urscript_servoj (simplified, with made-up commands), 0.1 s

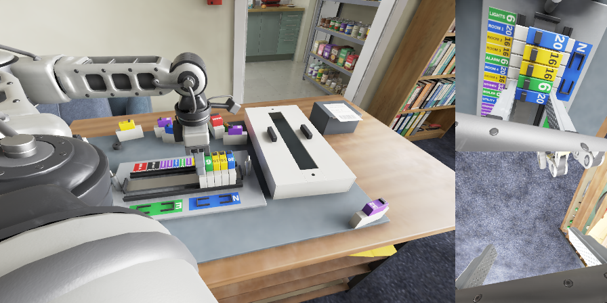R joints 10 122 17 111 -50 101 -153, 298 -357 301, 0 0 -100, 0 100 0, 110. L joints 75 98 -75 132 -88 89 2, 280 374 78, 0 0 -100, -53 -85 0, 42. Torso joints 377. Base. Head 49 40. Camera 96 64 410, 51 57 -64, 75 -66 0
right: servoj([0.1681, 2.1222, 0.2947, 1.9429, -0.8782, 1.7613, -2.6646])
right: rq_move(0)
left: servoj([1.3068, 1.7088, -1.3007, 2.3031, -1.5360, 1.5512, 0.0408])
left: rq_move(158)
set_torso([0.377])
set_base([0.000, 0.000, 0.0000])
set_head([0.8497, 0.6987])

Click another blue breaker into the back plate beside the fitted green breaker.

right: servoj([0.1724, 2.1173, 0.2906, 1.9469, -0.8816, 1.7609, -2.6634])
left: servoj([1.3121, 1.7113, -1.2929, 2.3039, -1.5275, 1.5611, 0.0395])
left: rq_move(188)
set_torso([0.378])
set_base([0.000, 0.000, -0.0001])
set_head([0.8481, 0.6987])
